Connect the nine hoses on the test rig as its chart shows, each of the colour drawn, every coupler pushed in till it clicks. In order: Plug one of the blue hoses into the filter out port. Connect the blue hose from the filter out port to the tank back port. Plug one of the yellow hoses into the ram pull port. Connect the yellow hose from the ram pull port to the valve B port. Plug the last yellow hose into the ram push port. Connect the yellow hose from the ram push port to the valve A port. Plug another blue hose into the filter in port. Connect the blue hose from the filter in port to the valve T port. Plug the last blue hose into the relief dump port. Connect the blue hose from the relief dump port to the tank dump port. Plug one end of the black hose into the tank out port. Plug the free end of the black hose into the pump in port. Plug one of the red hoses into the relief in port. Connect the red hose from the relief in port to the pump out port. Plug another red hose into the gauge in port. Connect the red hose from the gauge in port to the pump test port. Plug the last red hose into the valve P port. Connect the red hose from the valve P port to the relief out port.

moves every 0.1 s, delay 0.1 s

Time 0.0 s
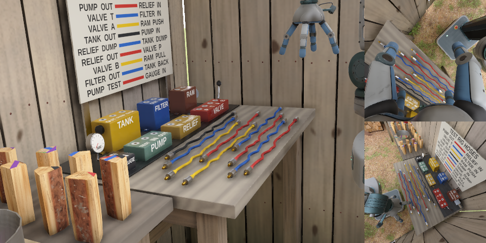C515 R609545621500600500452500412160t500407658i593500658m500593658r407500658e639489556

hold
R500497500
R500490500e500491500
R500482500e500482500
R500476500e500477500
R500475500e500478500
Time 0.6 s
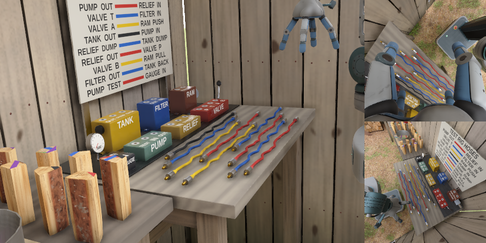C515 R609539621500600500452500412160t500407658i593500658m500593658r407500658e639485556

R500479500e500479500
R500486500e500481500
Re500490500
hold
hold
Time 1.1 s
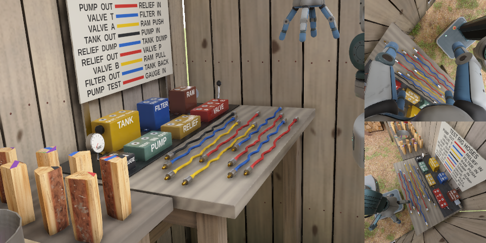C515 R609532621500600500452500412160t500407658i593500658m500593658r407500658e639475556

hold
hold
R498501495500503500500t500509500i491500500m500491500r509500500e496500495
R494503490500507500500t500512500i488500500m500488500r512500500e492500488
R488506481500512500500t500511500i489500500m500489500r511500500e493501482
R485508473500517500500t500511499i490500499m500490499r510500499e496502478
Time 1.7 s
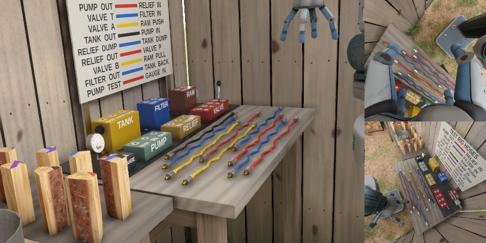C515 R608533619500600500448500414153t500414658i586500658m500586658r414500658e637476553

R482510466500522500500t500511500i489500500m500489500r511500500
R479512461500525500500t500511500i489500500m500489500r511500500
R477513459499527500500t500512500i489500500m500489500r511500500
R477512460499527500500t500511500i489500500m500489500r511500500
R478512460499527500500t500511500i489500500m500489500r511500500
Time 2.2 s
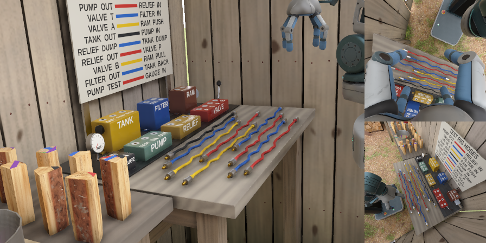C515 R598538601500600501418500442120t500431658i571500658m500571658r429500658e637478539

R478513459500526500500t500512500i489500500m500489500r511500500
R478513459500526500500t500512500i489500500m500489500r511500500
R477512460499527500500t500512500i489500500m500489500r511500500
R477512460499527500500t500512500i488500500m500488500r512500500
R478512460499526500500t500512500i488500500m500488500r512500500
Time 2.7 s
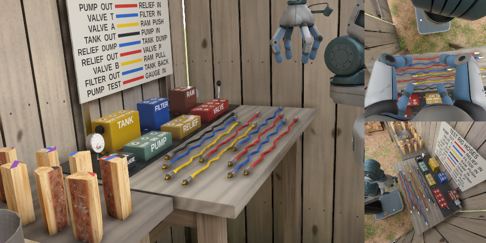C515 R587545579500600501401500488087t500449658i555500658m500555658r445500658e636482526

R481511464499524500500t500513500i487500500m500487500r513500500
R483509470499521501500t500513500i487500500m500487500r513500500
R488507479499515501500t500513500i487500500m500487500r513500500
R493505486500509500500t500506500i487500500m500487500r513500500
R497502494500504500500t500505500i492500500m500492500r508500500
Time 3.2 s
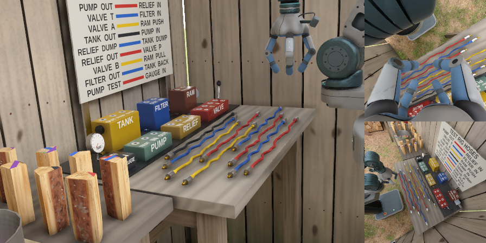C515 R577551561500600500404500529045t500471658i535500658m500535658r465500658e635485517

Rt500510496i486500495m500486495r514500495
Rt500502500i495500500m500496500r504500500
Rt500508497i486500495m500486495r514500495
Rt500497501i503500501m500503501r497500501
Rt500497501i503500501m500502501r498500501 B500500497
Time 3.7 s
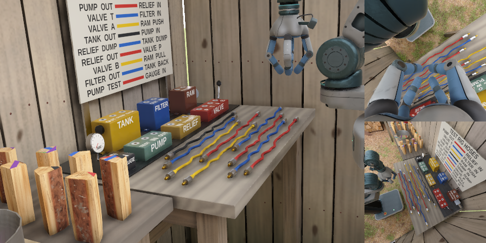C515 R577551560500600500405500531027t500477656i523500656m500523656r476500656e635485517

B500500489
B500500477
Rm500501501r499500501 B500500464
B500500453
B500500444
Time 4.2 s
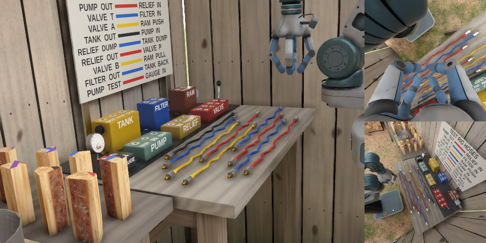C515 R580551565500600500407500537032t500474657i526500657m500525657r475500657e635485518

R500500501 B500500437
R501500501500501500500 B500500432
B500500427
B500500424
B500500423
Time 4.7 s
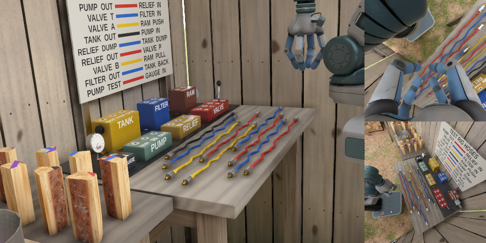C515 R597551581500600500419500559032t500474657i526500657m500526658r474500658e639485523

B500500425
B500500429
B500500435
B500500442
B500500450
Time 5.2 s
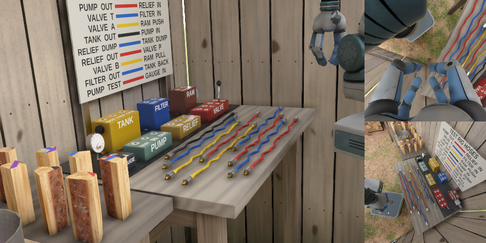C515 R620551594500600500439500579032t500474657i526500657m500526658r474500658e644485526

R499500500 B500500460
B500500472
B500500484
R499500500500499500500 B502500494
B512500497
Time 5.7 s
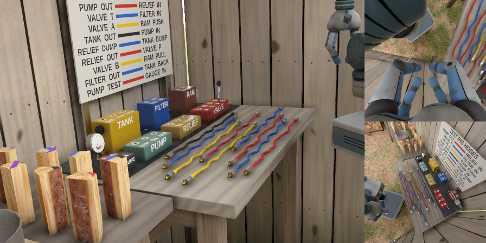C515 R632551598500600500451500587032t500474657i526500657m500526658r474500658e647485528

B528500495
B541500490
B548499487
B547499487
B539500491
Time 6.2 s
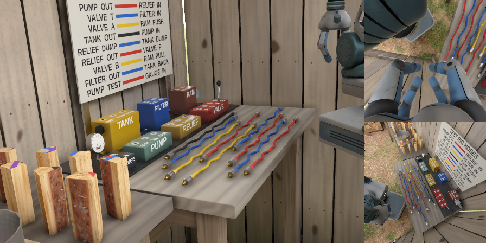C515 R629551614500600500452500588032t500474657i526500657m500526658r474500658e642485543

B525500496
B510500499
B503500508
B504500522
R499500500 B508500538
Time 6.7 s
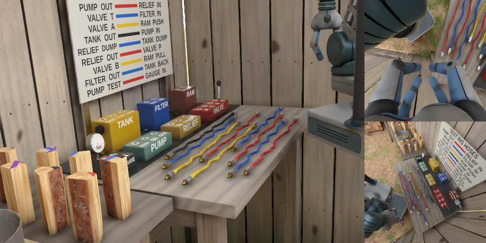C515 R626551626500600500452500588032t500474657i526500657m500526658r474500658e638485555

B512501550
B514501559
R499500500 B515501565
B516501569
B518501572
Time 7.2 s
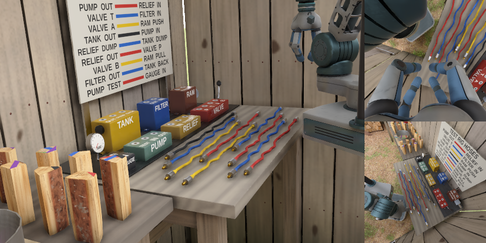C515 R606551626500600500437500578032t500474657i526500657m500526658r474500658e632485559

B518501573
B517501571
B515501565
B513501556
B511501546
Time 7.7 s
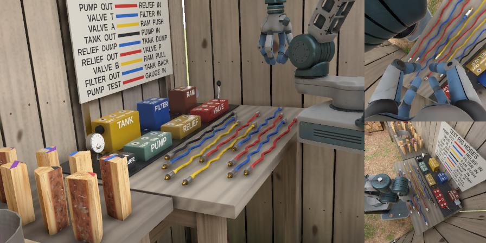C515 R578551621500600500418500558032t500474657i526500657m500526658r474500658e622485563

B509501534
B505500521
R501500501 B502500508
hold
hold
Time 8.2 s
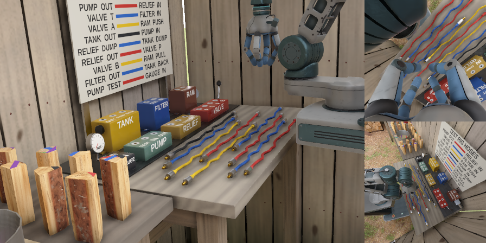C515 R567551616500600500412500548032t500474657i526500657m500526658r474500658e617485564

hold
hold
R501502501500497500500
R502504502500493500500
R505508503499487500500
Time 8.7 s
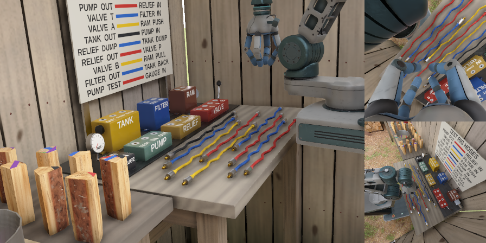C515 R568552617500600500412500547032t500474657i526500657m500526658r474500658e617485564

R507511504498481499500
R509514506498476499500
R509516507498473499500
R510517506498472498500
R510517506498472497500
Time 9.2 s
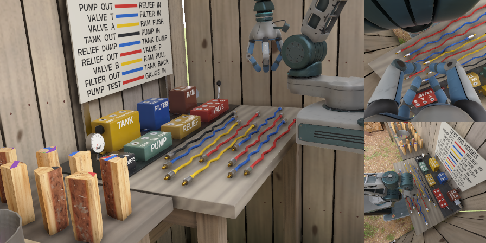C515 R571558619502600497401502512032t500474657i526500657m500526658r474500658e619484569

R509516507497472497500
R509516507497472496500
R509517507498473495500
R509516506498473493500
R509516506498473492500
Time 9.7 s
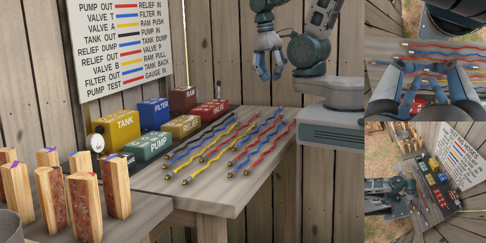C515 R577567623511599495408508462032t500474657i526500657m500526658r474500658e620480579

R508516506499473491500
R508516505500473490500
R508516505501474490500
R508516505502474489500e488496521
R508515504503474488500e487496525
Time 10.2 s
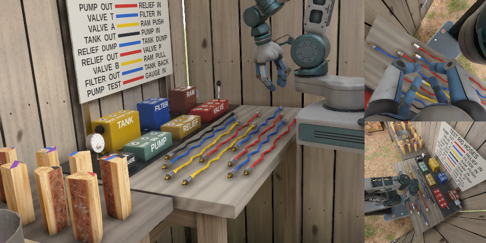C515 R582576626528596503440520423032t500474657i526500657m500526658r474500658e615477590

R508515505504475488500e484497521
R508515504505475488500e481499514
R508515503507476488500e479502507
R508515503508476488500e477505500
R506516503509476489500e475508493
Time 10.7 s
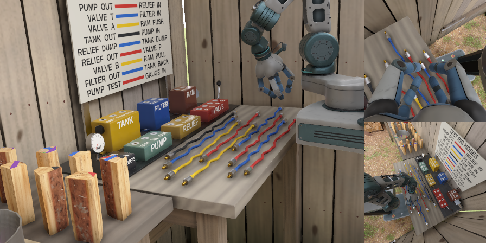C515 R587583629542586527486536408032t500474657i526500657m500526658r474500658e605476599

R505517501510476490500e475511484
R504518500510478491500e475515478
R503519499509480492500e475518474
R501519499507485495500e479518476
R500517499505490497500e485518481
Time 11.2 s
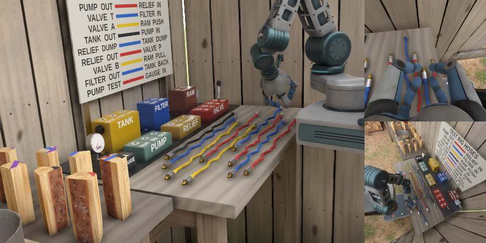C515 R589593631538569561534551421032t500474657i526500657m500526658r474500658e589485588

R500513499503495499500e492512487
R501508500e497508495
R500504500499499500500e500504500
hold
R500500500500500500500
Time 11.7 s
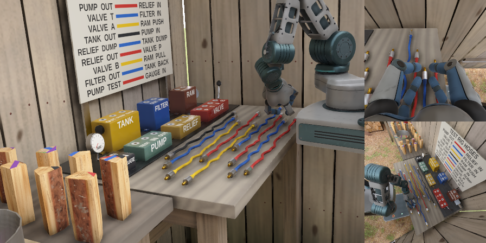C515 R589598631535566566540553425032t500474657i526500657m500526658r474500658e587489584

hold
hold
R501504498499500500500
R502508497498500501500
R502514497498499501500e501508497
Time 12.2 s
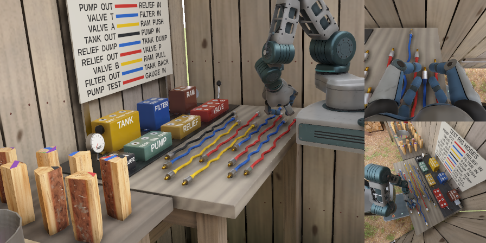C515 R589600630535567566540552425032t500474657i526500657m500526658r474500658e586490584

R501517498e497514496
R501516498
R500513499
R500509500499500501500
R500507501
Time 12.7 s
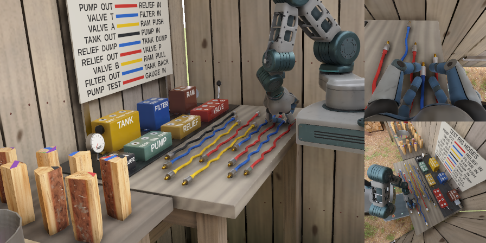C515 R590607630534568565541552425032t500474657i526500657m500526658r474500658e584495582

R496504502
R494502503t500505500i496500500m500495500r505500500
R495503503
R498504501t500505500m500496500r504500500
R500504501t500505500i496500500m500496500r504500500
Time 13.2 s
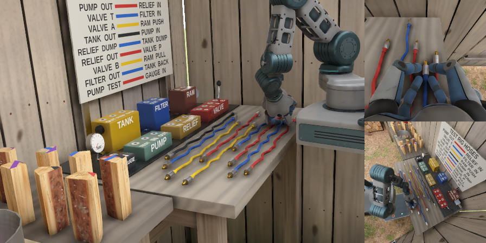C515 R588609630534569564540551424023t500478657i523500657m500521657r479500657e582496583

R500504501t500505500i496500500m500496500r504500500
R501505501t500505500i496500500m500502501r499500500
R501506501t500505500i496500500
Rt500505500i496500500
Rt500505500i496500500m500503501r498500501
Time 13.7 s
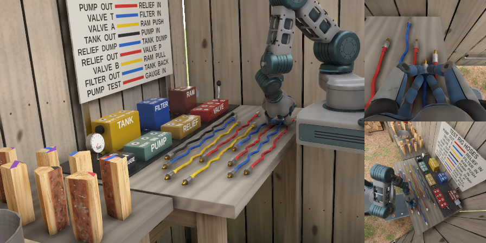C515 R588609630534569564540551424013t500485658i518500657m500518656r481500656e582497583

Rt500505500i496500500
Rt500505500i496500500
Rt500505500i496500500
Rt500506500i495500500
Rt500501499i495500500
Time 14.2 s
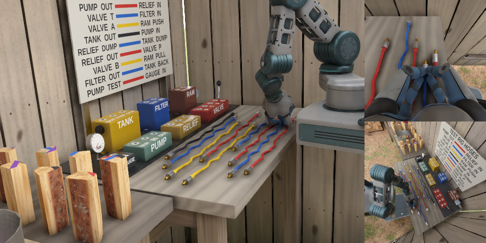C515 R588609630533569564540551424008t500491658i514500658m500518656r481500656e582496583

Ri494500499
Ri492500499
hold
Ri491500498
Rm500502501
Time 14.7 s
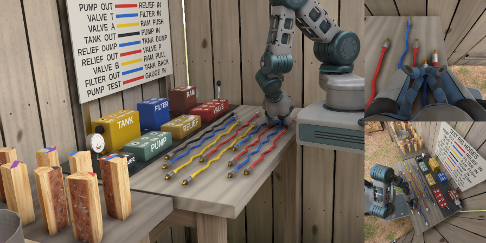C515 R588609630533569564540551424009t500490658i511500660m500518656r481500657e582496583

Rt500510495i483500490m500491496r510500495
Rt500518489i471500480m500479488r522500488
Rt500523485i463500472m500471482r530500481
Ri464500473
hold
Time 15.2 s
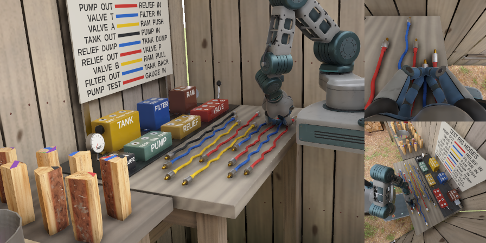C515 R588609630534569564540551424005t500492657i509500659m500516655r483500656e582497583

hold
R501498501500500500500
R500490501498500501500
R496479502495500502500
R491470502492500504500e541472521
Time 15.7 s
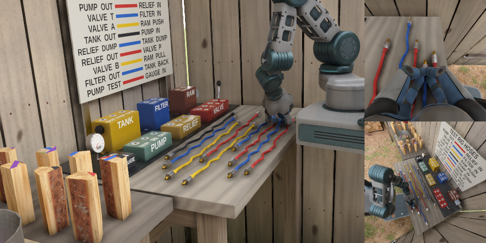C515 R588607630533571562540550423004t500493657i509500659m500516655r484500656e584495584

R480467503487500507500e550473526
R471468504483500509500e545475528
R459472507481500510500
R451477508480501511500
R449480509480502511500
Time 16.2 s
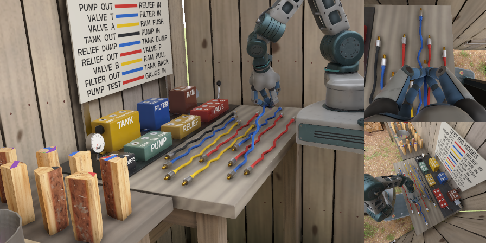C515 R573591631521590539533531411004t500493657i509500659m500516655r484500656e605481597

R449481509480504512500
R449482509480507513500
R451482509481511513500
R453482509481514513500
R453483508482517514500
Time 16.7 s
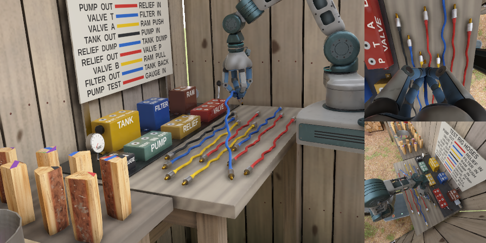C515 R546581635503600503517503402004t500493657i509500659m500516655r484500656e604482608

R454484508483518515500
R454484507484519516500
R453484506485519518500
R453485505485519519500
R453485505487519518500
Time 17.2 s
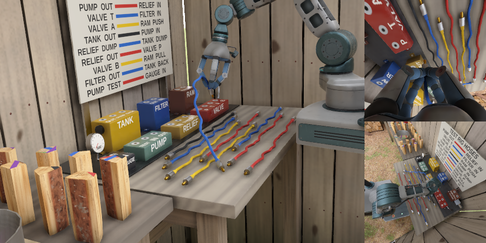C515 R520572639472594480489476404004t500493657i509500659m500516655r484500656e597486621

R452485504489519517500
R451484503492520514500
R449483503495520511500
R447483504497521507500
R447485504498521504500
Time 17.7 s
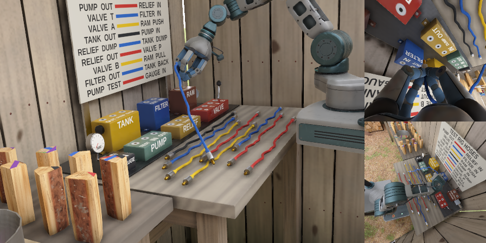C515 R494563642443581483466458416004t500493657i509500659m500516655r484500656e591489624

R448491503499521502500
R451499502500520501500
R458510502500518500500e468511490
R466519502500516500500e471514492
R476523501500511501500
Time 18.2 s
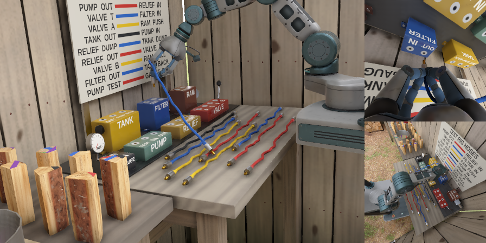C515 R469561645439579502441456432003t500493657i509500659m500515655r483500656e575492619

R484521499500507501500
R492516498500504500500
R497510498
hold
R500502500
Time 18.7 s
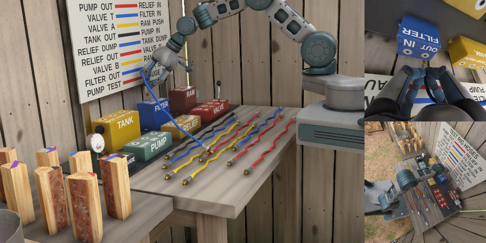C515 R463569645439579508435456438003t500493657i509500659m500515655r483500656e568496617

hold
R500500500
hold
hold
hold
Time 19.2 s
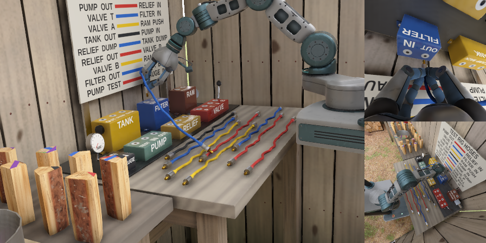C515 R463570645439579508435456438003t500493657i509500659m500515655r483500656e568496617

R501507499496500502500
R501513499493500504500
R500512501
R497507501498500502500
R495505500
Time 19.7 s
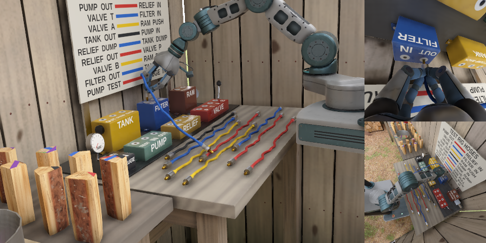C515 R463574645437577503437450441003t500493657i509500659m500515655r483500656e568498619

R495505501
R498504501
R500504500
hold
hold
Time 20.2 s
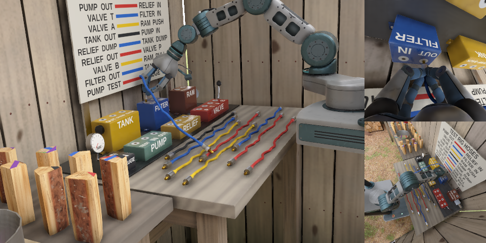C515 R462576645436577503437450441003t500493656i509500659m500515655r483500656e566500620

hold
hold
R501505499t500524483i460500467m500469477r533500477
R502509499t500531476i452500454m500460466r542500466
R502512500t500531475i451500452m500459464r543500464
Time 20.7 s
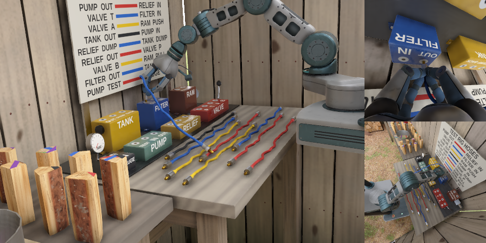C515 R462576645435576503437449441003t500493656i509500659m500515655r484500655e566500620

R501514500t500531475i451500451m500459464r543500463
R502514499
R502517499
R501519499
R501520499
